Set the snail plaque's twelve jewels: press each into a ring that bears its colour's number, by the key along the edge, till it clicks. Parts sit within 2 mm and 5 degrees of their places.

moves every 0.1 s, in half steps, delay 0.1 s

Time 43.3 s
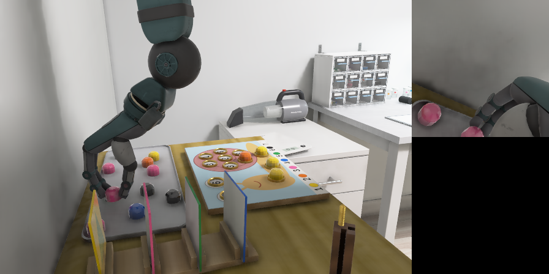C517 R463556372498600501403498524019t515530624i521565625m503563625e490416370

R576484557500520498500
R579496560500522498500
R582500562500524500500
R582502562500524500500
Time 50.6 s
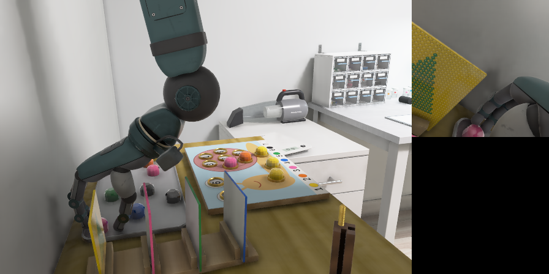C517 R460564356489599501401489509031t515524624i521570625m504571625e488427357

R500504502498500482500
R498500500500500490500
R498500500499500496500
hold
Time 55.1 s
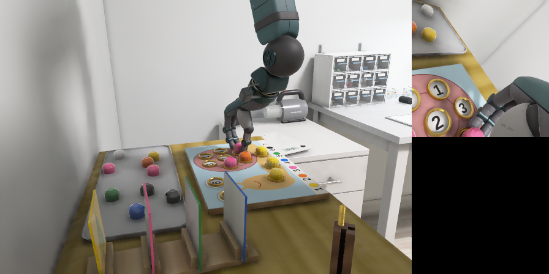C517 R518562427499600501446498584020t515529624i521564625m504564625e527424421

R500500500
hold
Rt500506499i500496499m500497499
R500500500t500502500i500499500m500499500
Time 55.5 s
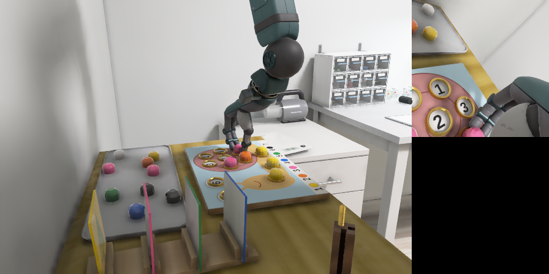C517 R518562427499600501446498584020t515529624i521564625m504564625e527424421

R500502500t500499500i500501500m500501500
Rt500497500i500503500m500504500
R500498500t500495500i500505500m500506500
R500488502t500491500i500511500m500513500
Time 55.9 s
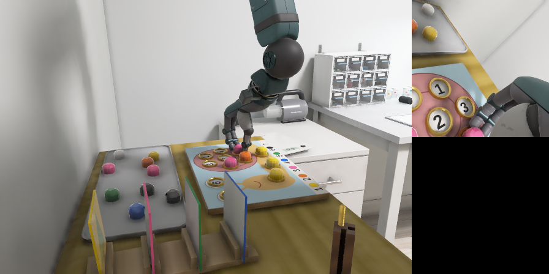C517 R518562427499600501446498584024t515526624i521566625m504565625e527424421

R497478507i500508500m500510500
R492474518t500496500m500505500
R486474530500502500500
R487484534m500499500
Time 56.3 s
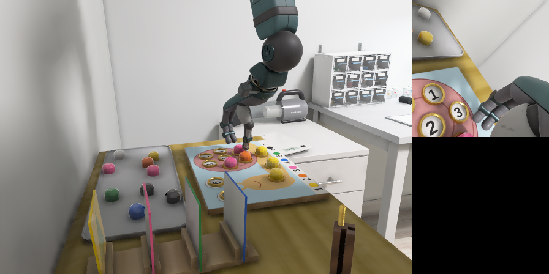C517 R517557430499600502446498584042t515519625i521575625m504576625e527418421

R488498529
R493512516
R499520504
R500522500
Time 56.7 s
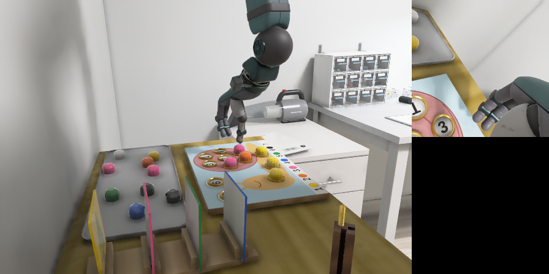C517 R515558435499600502447498585041t515519624i521575625m504575625e528418421

R500526500
hold
R502526500
hold
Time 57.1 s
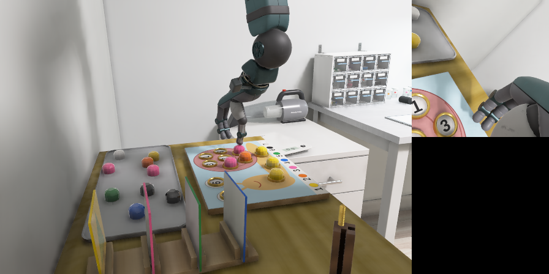C517 R515558435500600500447500585041t515519624i521575625m504575625e527418421

Rt501500501
R502522500
R502506500
R498488498
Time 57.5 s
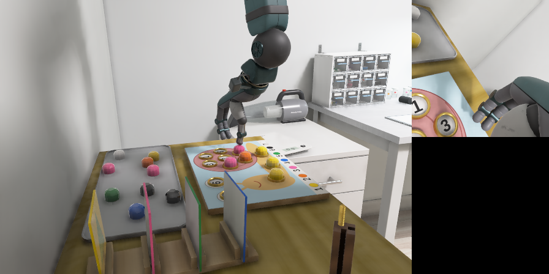C517 R515558435500600500447500585041t515519624i521575625m504575625e527418421

R476480493505494503500t501499501
R451478484502486502500
R427486477502480502500
R410496475502478502500t500500499
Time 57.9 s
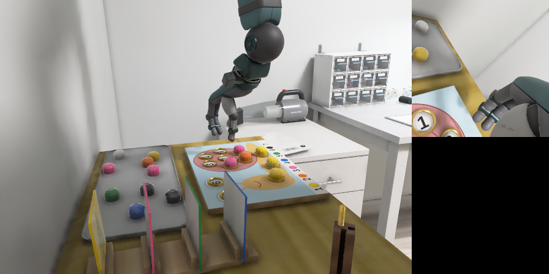C517 R505554432499600501439498579042t515518625i521575625m504575625e521414417

R404500472500476500500
R403500469500476500500
R403498469500478500500
R403500469500480500500
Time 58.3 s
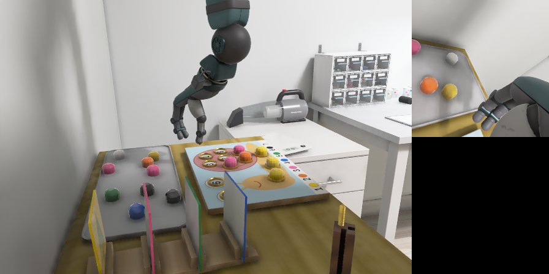C517 R485554426499600501426498567042t515518624i521575625m504575625e511414407

R403506469500482502500
R409514469500482502500
R436520478500488500500
R462522488500494500500
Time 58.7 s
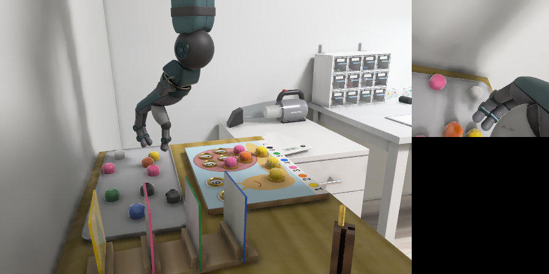C517 R467557420499600501418498558042t515518624i521575625m504575625e504418399

R485516495
hold
R500500498
R502500498500500500500
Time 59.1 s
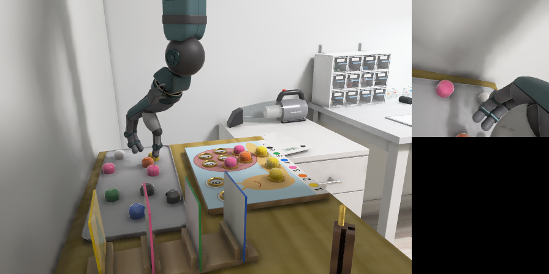C517 R465559420499600501418498557042t515518624i521575625m504575625e503420398

hold
R500500500
R500510500t500504500i500496500m500495500
R500528500
R500532500t500504500i500496500m500495500
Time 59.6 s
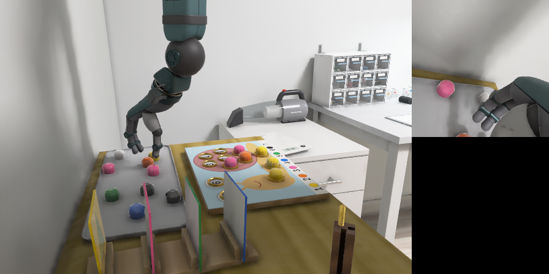C517 R465561420499600501418498557038t515520624i521573625m504573625e503423398

R500522500t500504500i500496500m500495500
Ri500496500m500495500
Rt500503500i500496500m500495500
R500500500t500503500i500496500m500495500
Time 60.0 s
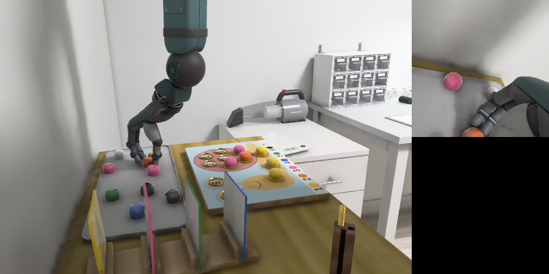C517 R465565420499600501418498557028t516524624i521568625m504566625e503426397

Rt500503500i500496500m500495500
Rt499504500i500496500m500495500
Rt499499500i500496500m500500499
Ri500498500m500501499
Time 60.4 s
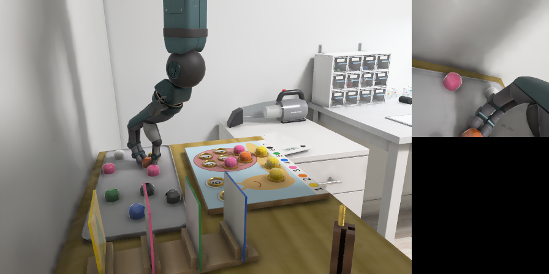C517 R465565420499600501418498557022t515526624i521564625m504562626e503426397

Rt500506499m500497499
R502488500t501512498i499496499m500495499
R506466499t501509498i499498499m500496499
R525452501500504500500t501508498i500496498
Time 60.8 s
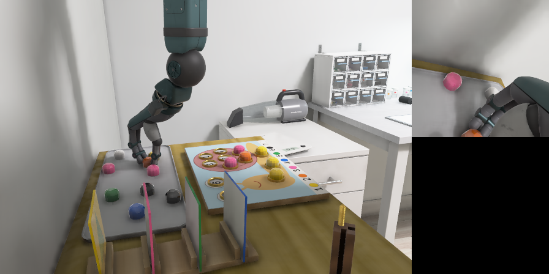C517 R465563420499600501418498557020t515527624i521563625m504562625e503422398

R556452502500508500500t501509498i500495498m501495498
R582466500500512500500t500509498
R594484499500514500500t500510497i499494498
R598496500500516500500t500512497m500494498
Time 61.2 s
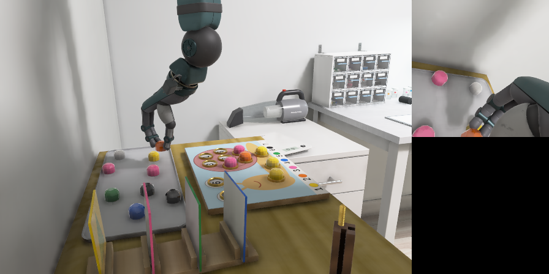C517 R478554419498600501422498562020t516527624i521563625m504562625e507414403

R599500502500516500500i500493498
R601504502500518498500
R601508502500520498500
R582512500500516500500t500510498i499495499m500495498
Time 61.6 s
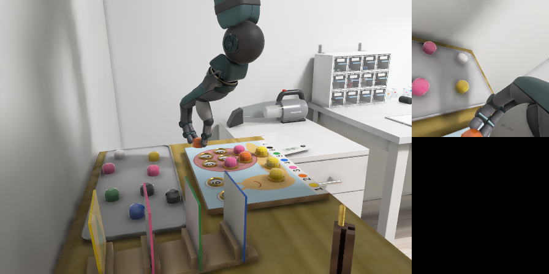C517 R499554419499600501431498572019t516527624i522562625m504562625e515415411

R551516501500510500500t500509498i499496499
R525514503500506498500i499497499
R509506502i500496499
hold
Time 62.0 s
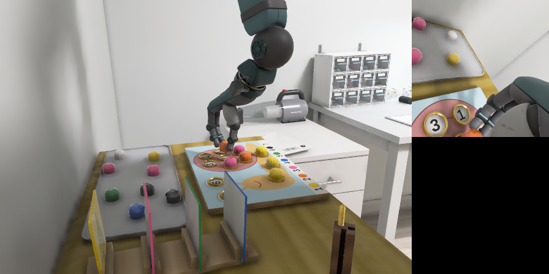C517 R509557419499600501436498577020t516527624i521563625m503562625e518419414

Rt499508498
hold
R498508500
R498520502
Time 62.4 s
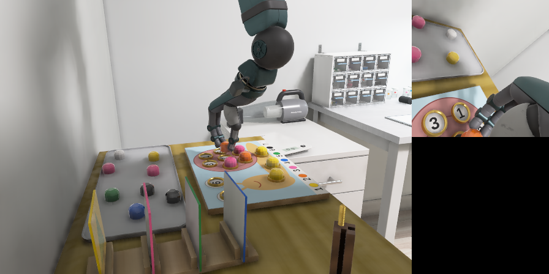C517 R509557420499600501436499577020t516527624i521562625m503562625e518419414

R498524502
R498520500
R500510500
R500504500
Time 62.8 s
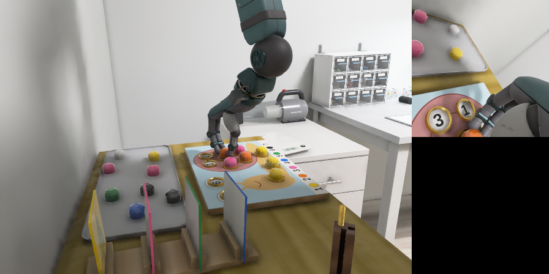C517 R509561420499600501436499577020t516527624i521562625m503562625e518423414

hold
hold
R500502500t499506499i500497499m501497499
Rt500502500i500499500m500499500
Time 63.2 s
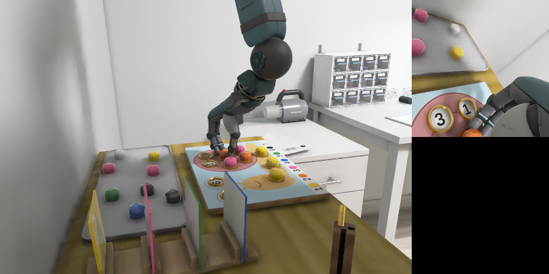C517 R509562420499600501436499577020t516527624i521562625m503561625e518423414

Rt500499500i500501500m500501500
R500498500t500497500i500504500m500503500
R500490500t500495500i500505500m500505500
R497480505t500490500i500511500m500513500
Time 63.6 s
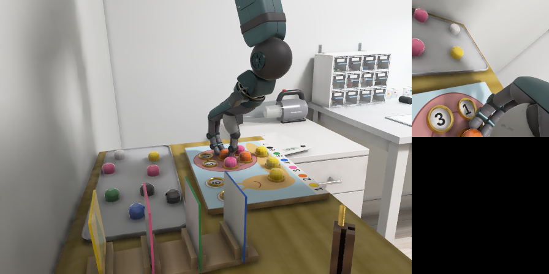C517 R509561420499600501436499577025t516524624i521565625m504564625e518422414

R491474516t500495500m500511500
R486472528500502500500
R484484528
R485500526
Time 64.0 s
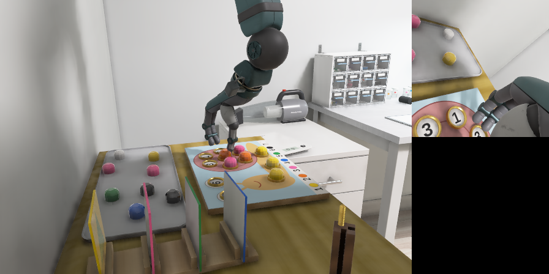C517 R507556424499600501437498577042t516518624i521575625m504575625e519417415

R491514514
R497520505
R500522500
R500526500
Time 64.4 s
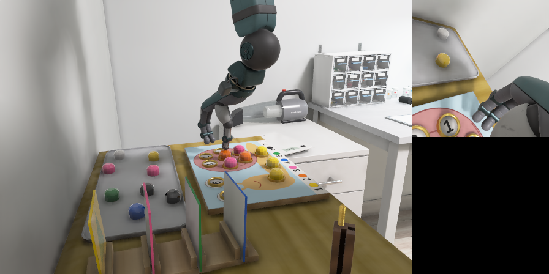C517 R505558427499600501437499577042t516518624i521575625m504576625e519418415

R500526500t499501500
R502526500502500502500t500501501
hold
hold
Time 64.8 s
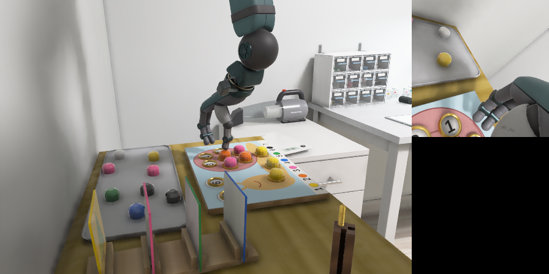C517 R505558426500600499437501578042t515518623i521575625m504576625e519418415

R502506502
R498488498
R479480490505494503500t500500501
R458478477505486503500
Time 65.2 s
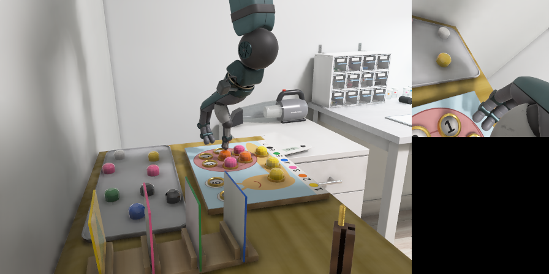C517 R504557426500600500436500577041t515519625i521575625m504576625e518416414

R434486464502480502500
R419496457500476500500t500500499
R414500454500476500500
R414500454500478502500
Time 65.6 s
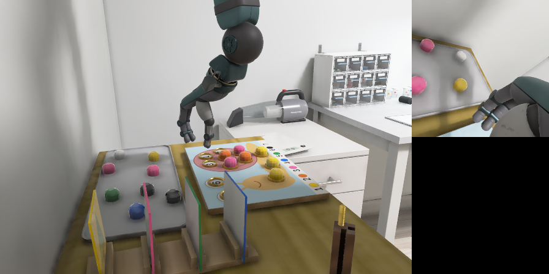C517 R489555419499600501425499566041t515519625i521575625m504576625e508414404

R416506453500478502500
R420514454500480500500
R441520466500486500500
R467522481500492500500
